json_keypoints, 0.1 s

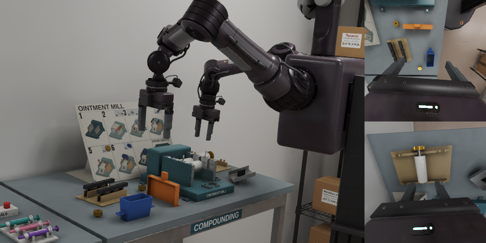R 615 -308 134, 7 -1 -100, -99 14 -7, 50. L 458 270 252, 0 0 -100, -96 27 0, 110. Base. Camera -428 1528 549, 52 -84 -17, -84 -54 8
{"right": {"points": [607.3, -306.6, 253.8, 649.9, -312.9, 136.5, 580.7, -303.0, 131.7]}, "left": {"points": [458.5, 270.7, 371.6, 395.8, 287.5, 251.5, 521.1, 253.0, 251.6]}, "base": [0.0, 0.0, 0.000]}

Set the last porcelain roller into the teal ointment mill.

{"right": {"points": [629.0, -328.0, 220.2, 665.9, -333.4, 100.9, 596.6, -323.8, 99.5]}, "left": {"points": [458.6, 270.8, 371.9, 395.9, 287.6, 251.8, 521.2, 253.1, 251.9]}, "base": [0.1, 0.0, 0.000]}
